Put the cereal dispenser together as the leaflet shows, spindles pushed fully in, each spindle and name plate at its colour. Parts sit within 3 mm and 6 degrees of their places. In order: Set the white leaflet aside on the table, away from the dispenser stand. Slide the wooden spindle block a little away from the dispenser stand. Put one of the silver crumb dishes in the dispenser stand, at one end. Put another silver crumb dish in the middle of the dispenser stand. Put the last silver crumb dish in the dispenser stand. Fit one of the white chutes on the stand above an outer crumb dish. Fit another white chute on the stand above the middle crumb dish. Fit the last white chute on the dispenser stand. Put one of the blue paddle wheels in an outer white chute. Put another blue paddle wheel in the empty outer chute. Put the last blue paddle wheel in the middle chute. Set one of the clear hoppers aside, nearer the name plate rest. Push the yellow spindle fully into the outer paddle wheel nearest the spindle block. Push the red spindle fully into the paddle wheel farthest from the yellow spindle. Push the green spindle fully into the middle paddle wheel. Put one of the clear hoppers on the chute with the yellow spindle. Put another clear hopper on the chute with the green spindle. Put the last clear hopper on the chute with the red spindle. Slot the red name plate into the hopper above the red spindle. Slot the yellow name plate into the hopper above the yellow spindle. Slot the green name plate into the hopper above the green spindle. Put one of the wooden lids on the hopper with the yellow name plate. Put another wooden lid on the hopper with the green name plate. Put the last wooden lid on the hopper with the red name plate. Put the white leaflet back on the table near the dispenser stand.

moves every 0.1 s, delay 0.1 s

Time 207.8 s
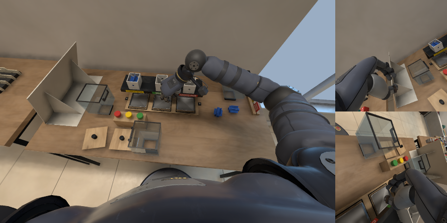C559 R506618340506595529411518459014t515532624i524561626m506562625r490540566l479539560e594580307 L384555298500597525500525403016t515469624i524438625m507438625r491460566l479461560e366557197

R550514501500485493500
R550514501500485493500
R549514501500486493500
R549514501501486493500
R550514501502485494500
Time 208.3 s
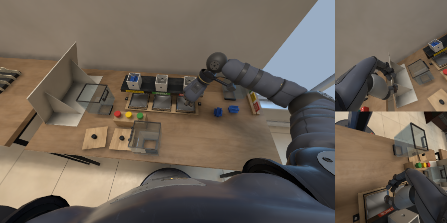C559 R537627340510594532430529435014t515532624i524561626m506562625r490540566l479539560e610575296 L384555298500597525500525403016t515469624i524438625m507438625r491460566l479461560e365557197

R550515500502485494500
R550515500502486493500
R550514500502486494500e517487484
R550514500502485494500
R550513501503485494500
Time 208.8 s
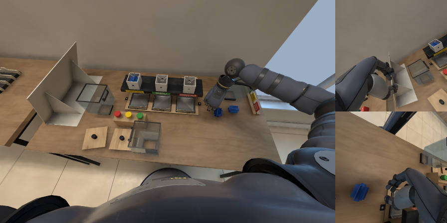C559 R562634341510592538452538421014t515532624i524561626m506562625r490540566l479539560e619570288 L384555298500597525500525403016t515469624i524438625m507438625r491460566l479461560e365557197

R549514500503486494500
R548514500503486495500
R545513500504487495500
R539511500504489496500
R531508500503491497500
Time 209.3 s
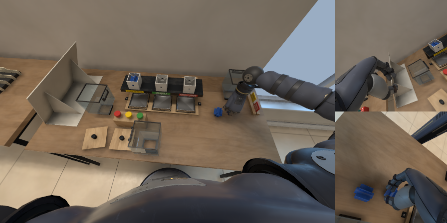C559 R588641341508588546478547414014t515532624i524561626m506562625r490540566l479539560e626565279 L384555298500597525500525403016t515469624i524438625m507438625r491460566l479461560e365557197

R522506500502493498500
R514504500501496498500
R507502500500498499500
hold
hold
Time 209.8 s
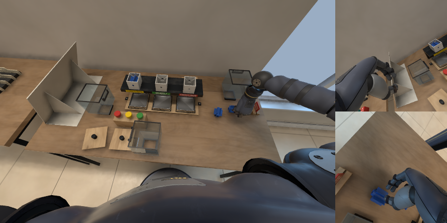C559 R599644341506587549490550414014t515532624i524561626m506562625r490540566l479539560e628563275 L384555298500597525500525403016t515469624i524438625m507438625r491460566l479461560e365557197

hold
R500503502501500500500
R500508504501501500500
R500512506501501500500
R500513507
R501512506
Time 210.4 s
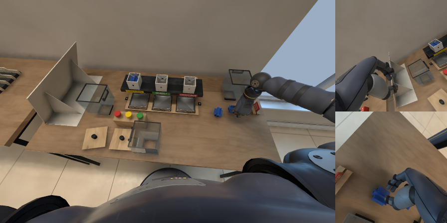C559 R599647343506586550489551415014t515532624i524561626m506562625r490540566l479539560e627564276 L384555298500597525500525403016t515469624i524438625m507438625r491460566l479461560e365557197

R500511506
R501509505
R500506504
R500503502
hold
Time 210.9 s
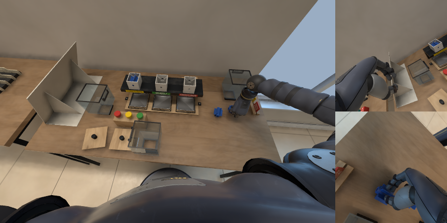C559 R600653346506586550489551415014t515532624i524561626m506562625r490540566l479539560e625568279 L384555298500597525500525403016t515469624i524438625m507438625r491460566l479461560e365557197

hold
Rt500504500i500495500m500496500
Rt500505500
Rt500505500i500494500m500495500
Rt500505500i500494500m500495500
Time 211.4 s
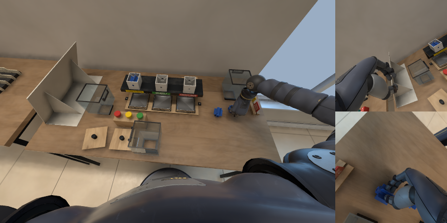C559 R600653346506586551489551415007t515536624i524557626m506558625r490540566l479539560e625568279 L384555298500597525500525403016t515469624i524438625m507438625r491460566l479461560e365557197

Rt500505500i500494500m500495500
Rm500495500
Rt500507498i499495498m500498499r500500499
Rt502522490i497489495m499491495r500500497l500500498
Rt504535480i495483491m498485490
